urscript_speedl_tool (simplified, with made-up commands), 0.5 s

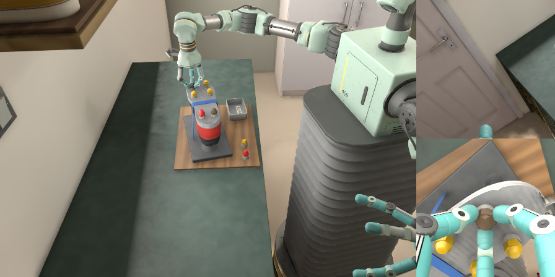R -107 712 1162, 0 100 0, 85 0 53, 18, tips 0 -17 147, 14 9 147, -15 8 147. L 254 557 359, -96 7 27, 27 2 96, 142, tips 0 82 147, 71 -41 147, -71 -41 147. Base. Camera 927, -4 65 76, 100 6 0

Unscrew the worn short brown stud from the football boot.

right: speedl(in_tool([0.001, 0.001, -0.001, 0.00, 0.00, -1.79]), a=5)
right: rq_move(255)
right: set_thumb([0.000, 0.020, -0.009])
right: set_index([-0.020, -0.014, -0.015])
right: set_middle([0.021, -0.011, -0.013])
left: speedl(in_tool([0.000, 0.000, 0.000, 0.00, 0.00, 0.00]), a=5)
left: rq_move(0)
left: set_thumb([0.000, 0.000, 0.000])
left: set_index([0.000, 0.000, 0.000])
left: set_middle([0.000, 0.000, 0.000])
set_base([0.000, 0.000, 0.000])
